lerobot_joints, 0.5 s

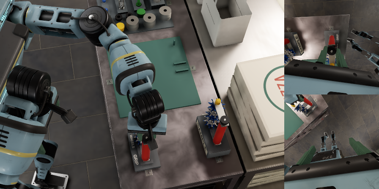R joints 140 33 -71 104 128 -115 84, 336 -145 403, 0 0 -100, 0 -100 0, 110. L joints 124 0 -102 57 -71 89 -27, 564 -10 172, -1 1 -100, -99 -14 0, 27. Torso joints 467. Base. Camera 658 -548 1334, -10 51 -86, 98 21 0
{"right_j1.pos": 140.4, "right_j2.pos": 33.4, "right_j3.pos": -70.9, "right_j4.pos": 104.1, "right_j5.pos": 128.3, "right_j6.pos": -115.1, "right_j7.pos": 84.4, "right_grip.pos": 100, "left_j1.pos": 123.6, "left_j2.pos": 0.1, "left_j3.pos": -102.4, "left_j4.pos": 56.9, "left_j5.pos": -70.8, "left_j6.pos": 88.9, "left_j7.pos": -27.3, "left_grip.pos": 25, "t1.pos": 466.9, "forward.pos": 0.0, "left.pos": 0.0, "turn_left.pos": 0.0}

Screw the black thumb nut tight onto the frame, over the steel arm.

{"right_j1.pos": 140.6, "right_j2.pos": 33.4, "right_j3.pos": -70.8, "right_j4.pos": 104.0, "right_j5.pos": 128.4, "right_j6.pos": -115.2, "right_j7.pos": 84.5, "right_grip.pos": 100, "left_j1.pos": 122.0, "left_j2.pos": 0.7, "left_j3.pos": -98.6, "left_j4.pos": 57.6, "left_j5.pos": -74.3, "left_j6.pos": 90.6, "left_j7.pos": -86.7, "left_grip.pos": 0, "t1.pos": 466.2, "forward.pos": 0.0, "left.pos": 0.0, "turn_left.pos": 0.0}
